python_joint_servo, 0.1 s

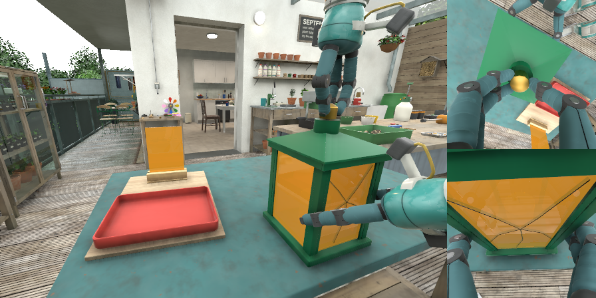R joints 34 13 -18 103 -144 66 -103, 542 0 86, 54 61 -58, 75 -66 1, 126, tips 0 -78 143, 12 73 145, -12 71 147. L joints 104 27 -65 51 -91 101 -153, 579 48 257, 0 1 -100, -94 33 0, 18, tips 0 17 144, 12 -18 146, -12 -18 145. Torso joints 478. Base. Head 29 16. Camera 190 45 279, 84 46 -28, 48 -88 0
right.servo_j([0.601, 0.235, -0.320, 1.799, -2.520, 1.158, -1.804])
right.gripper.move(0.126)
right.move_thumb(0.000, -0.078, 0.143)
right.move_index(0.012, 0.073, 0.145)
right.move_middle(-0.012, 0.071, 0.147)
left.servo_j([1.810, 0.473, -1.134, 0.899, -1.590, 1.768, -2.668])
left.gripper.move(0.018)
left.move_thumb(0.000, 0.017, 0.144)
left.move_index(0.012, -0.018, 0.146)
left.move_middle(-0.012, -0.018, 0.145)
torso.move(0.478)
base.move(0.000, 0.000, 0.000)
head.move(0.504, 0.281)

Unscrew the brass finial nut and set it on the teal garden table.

right.servo_j([0.601, 0.235, -0.320, 1.798, -2.520, 1.157, -1.804])
right.gripper.move(0.118)
right.move_thumb(0.000, -0.068, 0.147)
right.move_index(0.012, 0.066, 0.148)
right.move_middle(-0.012, 0.062, 0.150)
left.servo_j([1.806, 0.470, -1.122, 0.901, -1.604, 1.771, -2.205])
left.gripper.move(0.003)
left.move_thumb(0.000, -0.011, 0.129)
left.move_index(0.012, 0.006, 0.135)
left.move_middle(-0.012, 0.005, 0.136)
